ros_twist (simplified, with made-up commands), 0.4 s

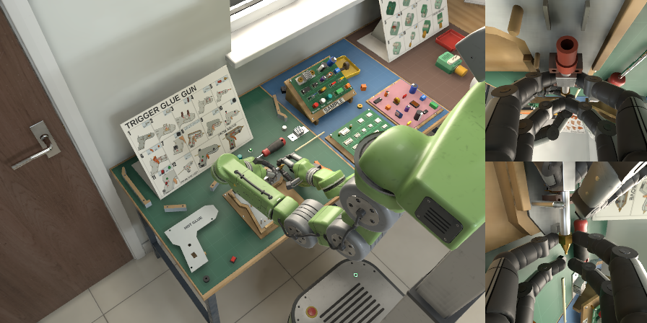R 500 14 785, 84 0 -54, 54 0 84, 13, tips 18 -14 147, 18 14 147, -18 9 147, -18 -8 147. L 506 82 796, 1 -70 -71, 100 1 1, 13, tips 18 14 145, 18 -15 145, -18 -5 145, -18 4 145. Base. Camera -98 654 2009, 47 -35 -81, -61 -79 0

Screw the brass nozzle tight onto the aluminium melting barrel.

right_twist: {linear: {x: 0.000, y: -0.002, z: -0.001}, angular: {x: -0.01, y: 0.15, z: 0.00}}
right_gripper: {position: 0.000}
right_thumb: {thumb_x: 0.002, thumb_y: 0.045, thumb_z: -0.026}
right_index: {index_x: 0.000, index_y: -0.065, index_z: -0.039}
right_middle: {middle_x: 0.000, middle_y: -0.066, middle_z: -0.044}
right_ring: {ring_x: 0.000, ring_y: 0.063, ring_z: -0.045}
left_twist: {linear: {x: 0.000, y: 0.000, z: 0.000}, angular: {x: 0.00, y: 0.00, z: 0.00}}
left_gripper: {position: 0.000}
left_thumb: {thumb_x: 0.000, thumb_y: 0.000, thumb_z: 0.000}
left_index: {index_x: 0.000, index_y: 0.000, index_z: 0.000}
left_middle: {middle_x: 0.000, middle_y: 0.000, middle_z: 0.000}
left_ring: {ring_x: 0.000, ring_y: 0.000, ring_z: 0.000}
cmd_vel: {linear: {x: 0.000, y: 0.000}, angular: {z: 0.000}}
